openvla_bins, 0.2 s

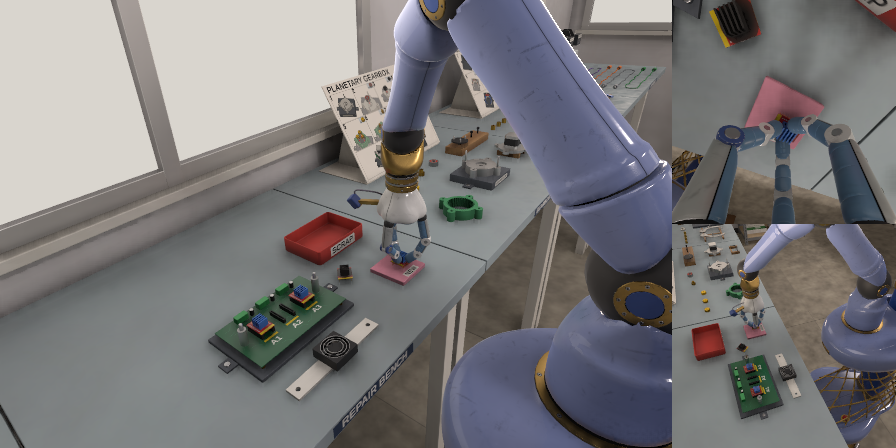R 129 62 862, 6 87 48, 69 -39 61, 11, tips 0 -10 144, 13 6 145, -14 6 145. Base. Camera 515, -7 -87 -49

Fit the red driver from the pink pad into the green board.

128 128 128 128 128 128 20 128 127 129 128 128 128 128 128 128 128 128 128
